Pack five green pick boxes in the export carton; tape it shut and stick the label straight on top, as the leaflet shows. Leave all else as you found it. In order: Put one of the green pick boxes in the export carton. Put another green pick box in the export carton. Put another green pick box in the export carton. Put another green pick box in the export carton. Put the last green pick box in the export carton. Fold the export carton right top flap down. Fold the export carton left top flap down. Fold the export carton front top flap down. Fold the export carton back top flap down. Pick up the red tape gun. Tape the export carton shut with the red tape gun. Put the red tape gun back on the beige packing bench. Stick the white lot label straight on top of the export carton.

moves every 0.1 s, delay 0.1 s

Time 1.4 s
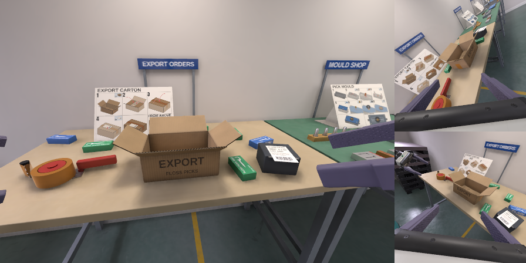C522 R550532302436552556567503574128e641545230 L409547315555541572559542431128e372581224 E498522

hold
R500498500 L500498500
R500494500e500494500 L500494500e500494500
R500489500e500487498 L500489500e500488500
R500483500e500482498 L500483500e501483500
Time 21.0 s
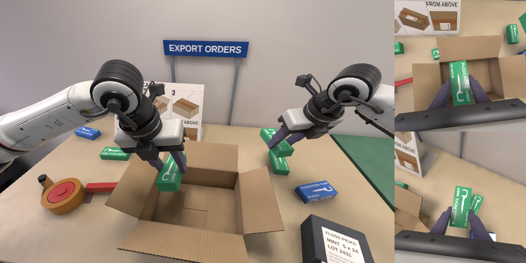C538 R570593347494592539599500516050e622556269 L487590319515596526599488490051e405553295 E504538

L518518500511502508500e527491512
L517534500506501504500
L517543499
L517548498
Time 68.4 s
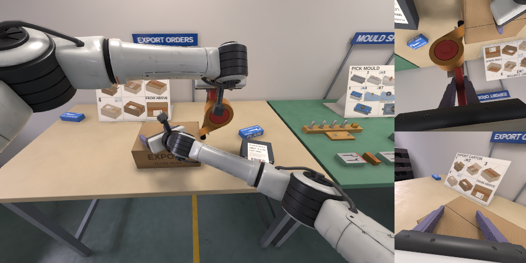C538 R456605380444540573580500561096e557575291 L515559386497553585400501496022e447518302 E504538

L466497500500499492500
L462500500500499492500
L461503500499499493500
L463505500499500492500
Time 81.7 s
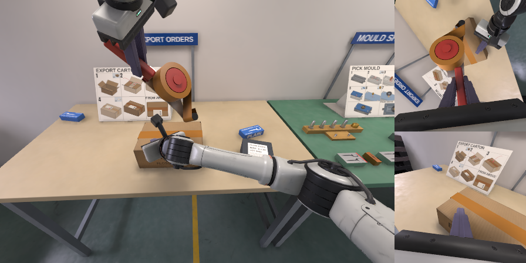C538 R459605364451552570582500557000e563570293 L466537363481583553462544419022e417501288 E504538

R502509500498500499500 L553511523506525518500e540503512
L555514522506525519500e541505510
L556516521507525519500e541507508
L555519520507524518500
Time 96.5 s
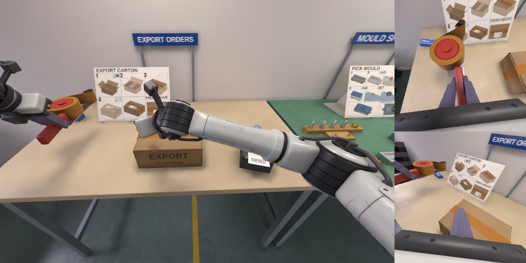C538 R460583364451553569582501557000e564559296 L381586364494583556599500511022e369535253 E504538

B502500467
R503500501 L503498501501501501500 B502500451
B503500441
L502498501 B504500435
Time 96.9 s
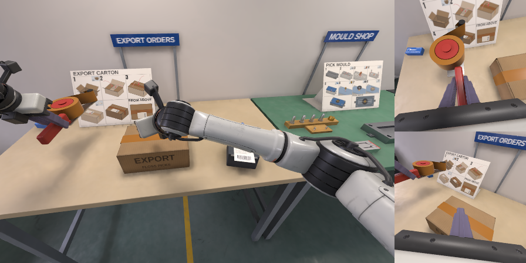C538 R460583364452553569582500557000e562559297 L381586364494583556599500510022e369535250 E504538

B504500434
B503500438
B502499448
L499497499 B502499462
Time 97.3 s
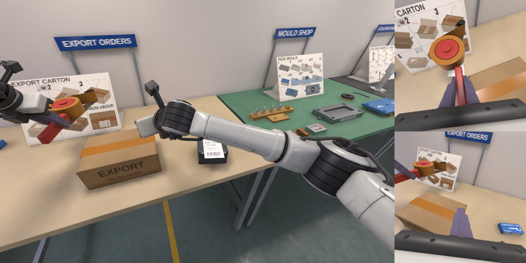C538 R460583364451553569582501557000e562559297 L381586364494583555599500510022e369534250 E504538

B501500479
R499500499 L498498499
R497499499 L497498498
R498499499
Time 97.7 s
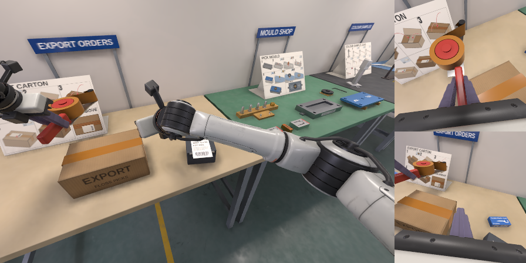C538 R460583364451553569582501557000e564559296 L381586364494583555599500511022e370534253 E504538

hold
hold
hold
hold
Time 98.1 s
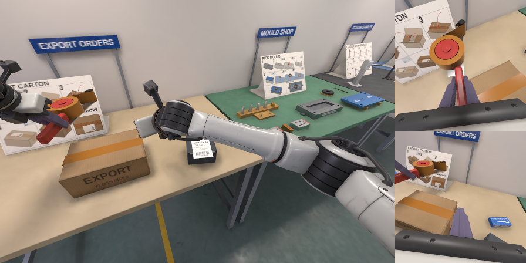C538 R460583364451553569582501557000e564559296 L381586364494583556599500510022e369535253 E504538

E502500
E517500
E543500
E568500
E577500
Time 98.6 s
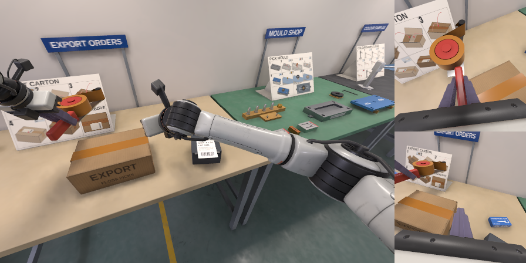C538 R469583367456553572586501552000e568559292 L390586372498583556600500504022e371535262 E508538

E562500
L500498499
hold
L500498500
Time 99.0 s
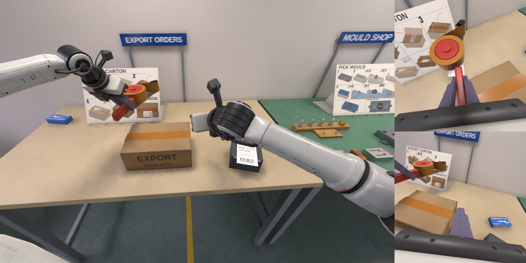C538 R508583371478553582597501526000e583559272 L433586397513583554597500476022e385535296 E524538

hold
hold
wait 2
R513507489498504513540 L486505497501487500500
R525514478496508525500 L472512493501474499500
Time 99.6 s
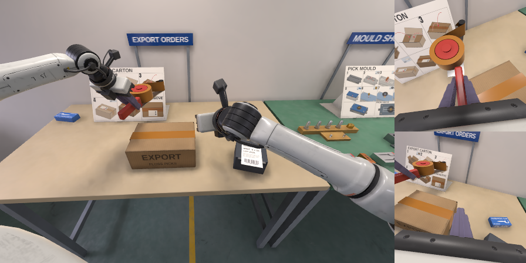C538 R510583371479553582597501524000e584559270 L436586398514583554597500475022e386535298 E525538

R532516474496509530500 L467514490501470499500
R530515474496509530500 L467513491501470499500
R530516474496510530500 L467515491500470499500
R530516475496510530500e523535454 L467514490500470500500
